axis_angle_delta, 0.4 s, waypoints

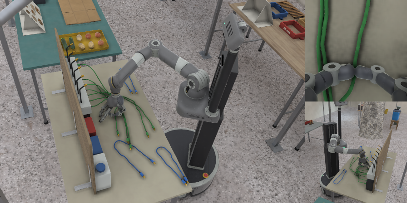R 572 172 815, -2 19 -98, 87 48 7, 0, tips 0 -14 159, 30 107 171, 0 7 160, -30 95 176. Base. Camera 231 1498 2454, 5 -68 -73, -98 -17 9

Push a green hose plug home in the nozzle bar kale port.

position: 0.1 0.1 -0.5; rotation: -0.94 0.28 0.20 0.3; gripper: 1.4; thumb: 0.0 -1.1 0.0; index: 0.0 1.7 -1.4; middle: 0.0 1.4 0.0; ring: 0.0 2.1 -1.2
base: 0.0 0.0 0.0
